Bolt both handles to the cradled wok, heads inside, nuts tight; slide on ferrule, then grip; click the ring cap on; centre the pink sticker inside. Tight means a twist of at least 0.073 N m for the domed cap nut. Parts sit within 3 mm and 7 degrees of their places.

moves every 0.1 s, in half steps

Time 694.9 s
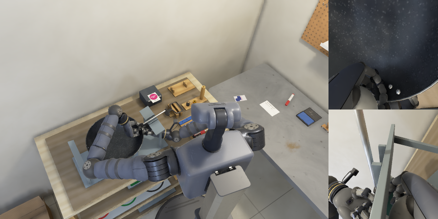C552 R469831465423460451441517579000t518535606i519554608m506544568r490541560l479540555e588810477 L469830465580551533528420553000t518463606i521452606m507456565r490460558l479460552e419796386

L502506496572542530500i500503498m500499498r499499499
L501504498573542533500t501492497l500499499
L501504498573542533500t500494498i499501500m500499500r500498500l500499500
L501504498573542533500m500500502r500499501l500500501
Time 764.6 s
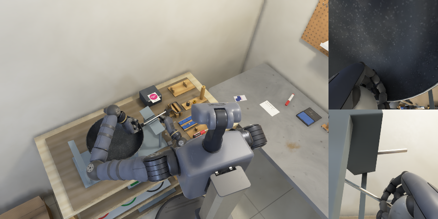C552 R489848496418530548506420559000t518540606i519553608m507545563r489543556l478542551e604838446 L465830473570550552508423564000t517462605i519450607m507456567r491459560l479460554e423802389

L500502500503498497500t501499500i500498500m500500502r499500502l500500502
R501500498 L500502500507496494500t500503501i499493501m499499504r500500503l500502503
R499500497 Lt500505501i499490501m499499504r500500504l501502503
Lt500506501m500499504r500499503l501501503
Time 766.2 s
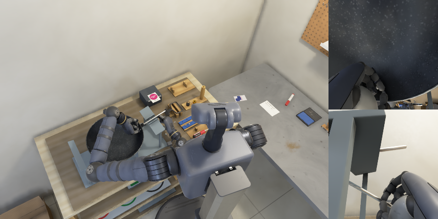C552 R489848496417530548506420559000t518540606i519553608m507545563r489543556l478542551e604838446 L465830474570547554505421562000t518463607i518443608m506457574r490460566l479461560e422802386

Lt500503500i501505500
Lt500501499i500502499
L502500501t501498498i501503498m500500498r500500498l500500498
L502500501t501495497i501504496m500500497r500500497
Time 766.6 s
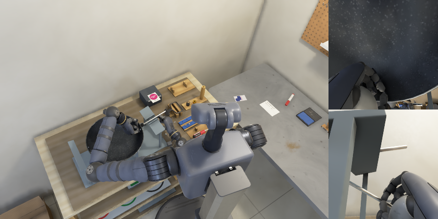C552 R489848496417530548506420559000t518540606i519553608m507545563r489543556l478542551e604838446 L465830474570547554505421562000t518465606i519445608m506457573r490460565l479461559e422802386

Lm500500497r500500497l501500497
Lt500494497i501506497m500500497r500500497
Lm500500497r500500497l501499498
Lm500500497r500500497l500500498
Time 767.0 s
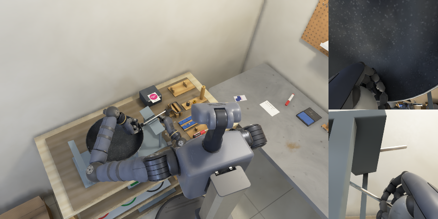C552 R489848496418530548506420559000t518540606i519553608m507545563r489543556l478542551e604838446 L465830473570547554505421562000t518465606i519445608m506457569r490460561l479460556e422802386

Lm500500497r500500497l500500498
hold
Lm500500497r500499497l500499498
R498498499
R497498501489492491500 Lm500500497l500499498
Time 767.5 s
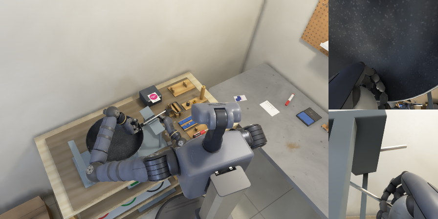C552 R489848496418531547505420560000t518540605i519553608m507545563r489543556l478542551e604838446 L465830473570547554505421562000t518465606i519445608m506456565r490459558l479459553e422802386

R499498502472482479500
R500498500466478474500 Lm500499498r499499499
R500496500468478474500e528488517 Ll500499499
R497494501470478478500
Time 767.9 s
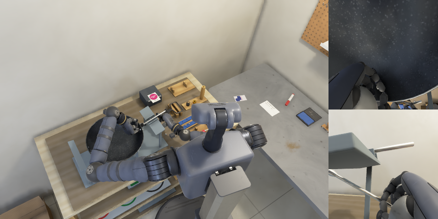C552 R489849495420555524481438576000t518540606i519553608m507545563r489543556l478542551e610836448 L465830473570547554505421562000t518465606i519445608m506456563r490459557l478458551e422802386

R496494498469476477500 Lm500499500r500498499
R496496498466476474500
R496498498462474472500
R500502500461474469500
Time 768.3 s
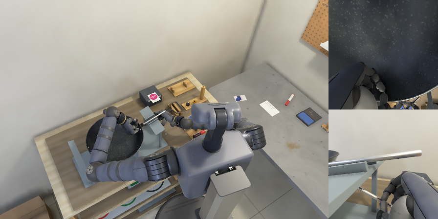C552 R488849494430571494456464583000t518540606i519554608m507545563r489543556l478542551e613821469 L465830473570547554505421562000t518465606i519445608m506455563r490457556l478458551e422802386

R502502501461474469500
R502502501463476470500
R501500503468480474500t504527477e457368571
R501498503476484480500
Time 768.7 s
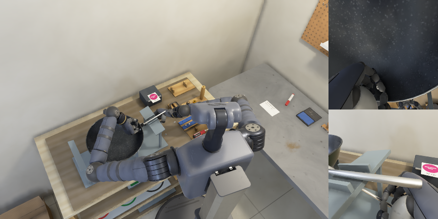C552 R489850493448578465439495579000t518540605i519554608m507545563r489543556l478542551e607794487 L465830474570547554505421562000t518465606i519445608m506455563r490457556l478458551e422802386

R501498503481488485500
R500500496482488485500
R500500500483490488500
R500496504490494493500
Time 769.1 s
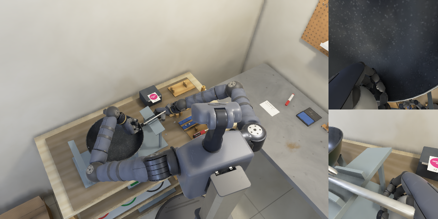C552 R489850493458577452433509573000t518540605i519554608m507545563r489543556l478542551e596773493 L465830474570547554505421562000t518465606i519445608m506455563r490457556l478458551e422802386

R500496504
R501500498499500497500
hold
hold
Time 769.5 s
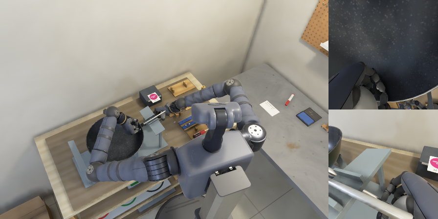C552 R489849493460578452433511573000t518540605i519554608m507545563r489543556l478542551e593769493 L465830474570547554505421562000t518465606i519445608m506455563r490457556l478458551e422802386

L500502500531520523500
L498502499561540545500
L498502499570548554500
L500502500572548554500
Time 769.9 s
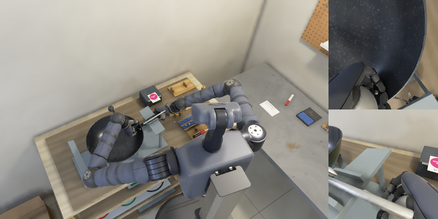C552 R489849493460578452433511573000t518540605i519554608m507545563r489543556l478542551e593769493 L465830474570546554544412518000t518465606i519445608m506455563r490457556l478458551e421800378

L499502502572546554500e486472430
L499502502572546554500
L499500502572548554500
L499500502565544551500
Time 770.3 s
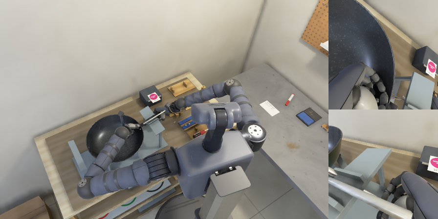C552 R489849493460578452433511573000t518540605i519554608m507545563r489543556l478542551e593769493 L465831474571546553570444456000t518465606i519446608m506455563r490457556l478458551e418794364

L502500501541528531500
hold
hold
hold
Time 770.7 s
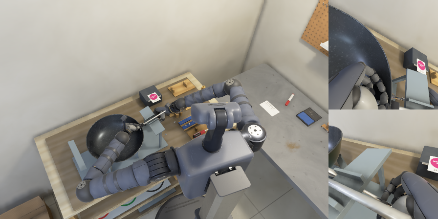C552 R489849493460578452433511573000t518540605i519554608m507545563r489543556l478542551e593769493 L465831474571547553571456444000t518465606i519446608m506455563r490457556l478458551e418793360

L500500500474480480500t500496499i500503499
L499500497450466460500t501500500i500501500
R502502496505504504500 L501498498456472467500t500502500i500498500
R502500496511508509500e542564495 L500498500475484482500t500503500i500496500
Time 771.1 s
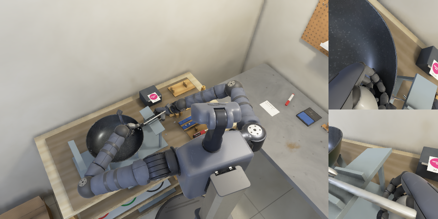C552 R489850492457578454434508575000t518540605i519554608m507545563r489543556l478542551e596772493 L465831474571546554566430473001t518466606i519445608m506455563r490457556l478458551e418795365

R503498499514510513500 L503498499485490489500t500504500
R500496500516510514500 L501498498487492490500t500501500i499496500m500501504r500502504l501502502
R502500501515510511500 L500498500485492489500m500501505l501502503
R500500500515510511500 L500500500485492489500t500499500m500502507r500501503l501503504
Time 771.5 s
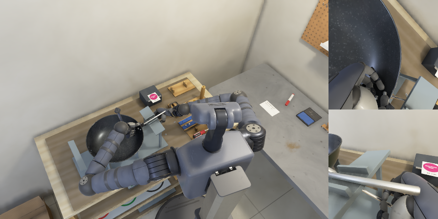C552 R489849493448578466440494580000t518540605i519554608m507545563r489543556l478542551e605788489 L465830473571546554562423485004t518467606i518440608m506456567r490459559l479460553e419796368

R500500500515510511500 L500500500487490490500i500499500m500500506r500501505l500501505
R500500500515510511500 L501500498487490490500m500500505
R502500501517510512500 L501498498487492490500m500500502r500501505
R503500499517510512500 L500498500487492490500m500500502r500500502l500500502
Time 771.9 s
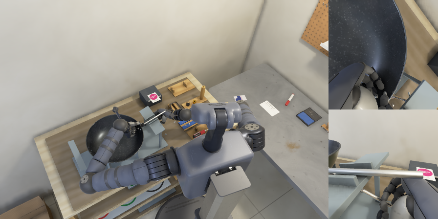C552 R489849494439577480447479582000t518540605i519554608m507545563r489543556l478542551e610802483 L465830473571546554556417497004t518467606i518440608m507457572r490460565l478461558e419797371

R501500498518512515500 L500500500483488488500r500500502
R501500498526516520500 L502500501475484482500m500500502
R501500498532522526500e509604412 L502500501469480477500
R501500498535524529500 L501498498468478474500
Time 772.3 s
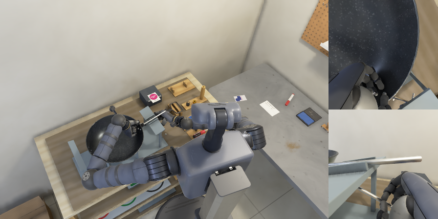C552 R488849494427568503463456582000t518540606i519554608m507545563r489543556l478542551e613819470 L465830473570546554542412520004t518467606i518440608m507457574r490460566l478461559e420799376

R501500498535524529500 L501498498468478474500
R502502496534524526500e480582384 L500498500469480477500
R503504499533522524500e475554410 L502500501470482478500
R501504498531522523500e473530448 L500500500470482478500
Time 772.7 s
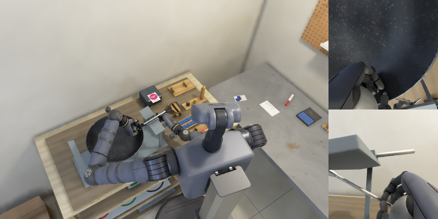C552 R489848495419549531487432572000t518540605i519554608m507545563r489543556l478542551e610836447 L465830473570546554521414546004t518467606i518440608m507457574r490460566l478461559e421801382

R499504497529520524500e471512482 L502498501472482479500
R498500499531518525500 L500498500472482479500
R499496497523512517500 L502500501481486485500
R497496497510506507500 L503502503
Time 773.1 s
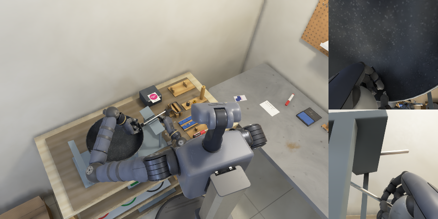C552 R488848496418530548505420559000t518540605i519554608m507545563r489543556l478542551e604838445 L465830473570546555504421561004t518467606i518440608m507457574r490460566l478461559e422802386

hold
hold
hold
hold
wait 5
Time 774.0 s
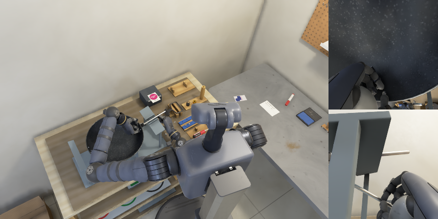C552 R488848495418530548505420559000t518540605i519554608m507545563r489543556l478542551e603838444 L465830474570546555504421561004t518467607i518440608m507457574r490460566l478461559e423802386

hold
Rt505526478i508471472 Lt499495500i500504501
Li500505500
Lt500496500
Lt501503500i501505500
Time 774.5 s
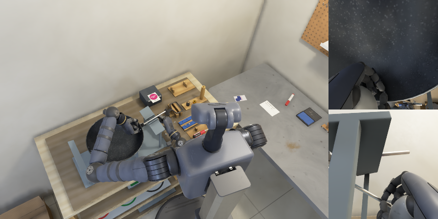C552 R488848495418530548505419559000t518540605i519554608m507545563r489543556l478542551e603838444 L465830474570546555504421561000t517464607i519444608m507457574r490460566l478461559e422802386

Lt500503500i500505500
Lt500501499i500501499
Lt500497498i500501498m500500498r500500499l501500499
Lt500496498i500501498m500500497r500500497l501499498
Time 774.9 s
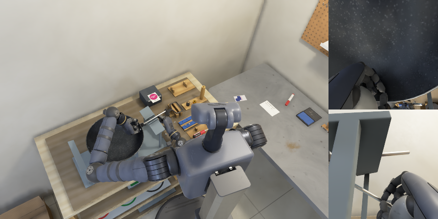C552 R488848495418530548505419559000t518540605i519554608m507545563r489543556l478542551e603838444 L465830474570546555504421561000t518465606i519446607m507457573r490460565l479461559e423802386

Lt500496499i500503499m500500497l501500497
Lm500500497r500500497
Lm500500497r500500497l500500498
Lt500497499i500503499m500500497l500499498
R502500501496498498500 L502500501503504503500t501496499m500500497r500499497l500499498
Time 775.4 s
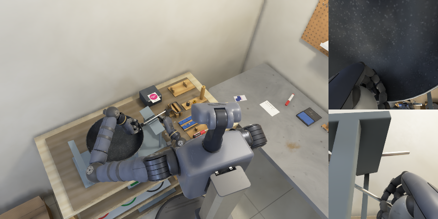C552 R488848495418530548505419559000t518540605i519554608m507545563r489543556l478542551e603838444 L465830474570546555504421561000t517461605i519449606m507456569r490460561l479460555e422802386

R501500503485490489500e520496509 L500502500516512514500i501504499m500500497l500499498
R501500503476484480500 L500502500530520522500t501495498i501504498m500500497r500499497l500499498
R502498501470480478500e526502492 L503502499536524527500m500500497l500499498
R500496500470480478500 L502500501536524527500i500504498m500499498r500499498l500499498
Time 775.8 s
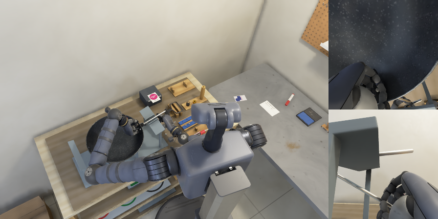C552 R488848495418547534489430571000t518540605i519554608m507545563r489543556l478542551e608838445 L465830473570546554523413544000t518461605i520450606m507456565r490459558l478459552e421801382

R500496500472480479500 L500500500536524527500m500499498
R499498502472480479500 L501502503536524527500r499499499
R499502502470480478500 L499502502536524527500r499499499
R499500502467480476500 L500500500538524528500e491482465
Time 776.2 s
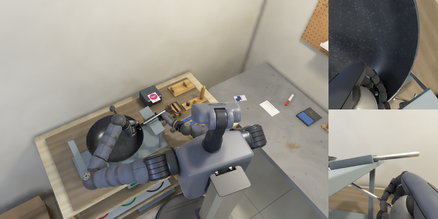C552 R488849495423564510468449580000t518540605i519554608m507545563r489543556l478542551e612829459 L465830474571546554547413513000t518461605i519450606m507455563r490458557l478458551e420799375

R500500500464476473500 L502500501541526531500r500499499
R500500500461474469500 L499502502545530536500
R501500503463476470500e478366598 L499502502544530533500
R501500503470482478500 L502502501533522524500
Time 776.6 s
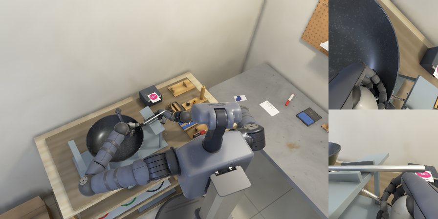C552 R488849493439577479446480582000t518540605i519554608m507545563r489543556l478542551e610805481 L465830474571546553566429475000t518461605i519450606m507455563r490457556l478458551e418795367

R501500503479486484500 L502500501523514517500
R500500500482488487500 L502500501519512515500
R502498501482490487500 L502500501519512515500
R500500500482488485500 L502502501519512515500
